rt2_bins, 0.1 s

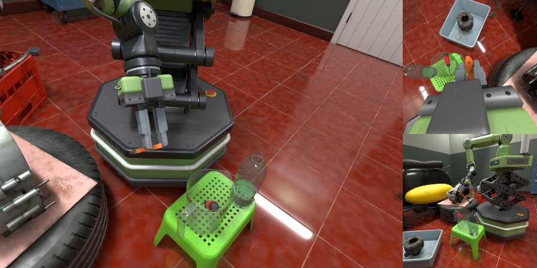R 439 -7 465, 63 19 -76, 38 -92 8, 20. Camera 776 16 798, -73 14 -67, 8 99 12

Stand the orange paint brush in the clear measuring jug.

0 133 140 131 137 120 119 255
